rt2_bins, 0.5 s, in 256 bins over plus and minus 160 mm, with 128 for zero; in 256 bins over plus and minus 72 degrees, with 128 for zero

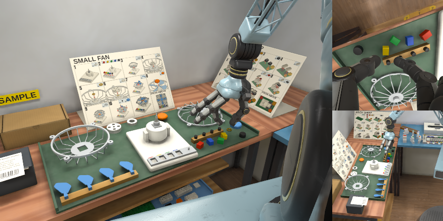R 671 -253 89, 2 9 -100, 17 98 9, 26, tips 0 -27 176, 30 124 157, 0 23 178, -30 124 157. Camera -49 235 566, 84 -29 -46, -32 -95 1

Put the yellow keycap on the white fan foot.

0 128 128 99 129 128 129 210 128 128 128 128 128 128 128 128 128 128 128 128
